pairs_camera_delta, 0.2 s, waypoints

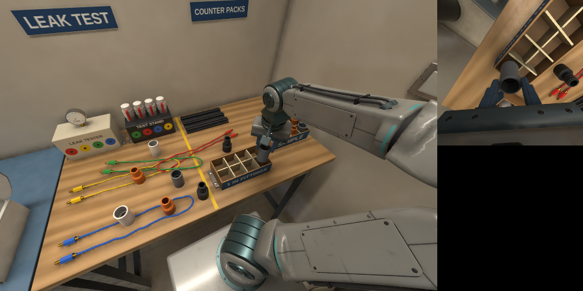R 166 5 583, 6 57 82, -94 -25 25, 40. Base. Head -26 46. Camera 548, 0 -70 -72

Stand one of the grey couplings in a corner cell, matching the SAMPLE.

position x=+0 y=+10 z=+10 grip=-10 | base forward=+0 left=+0 turn_left=+0.0 | head pan=-0.1 tilt=+0.0
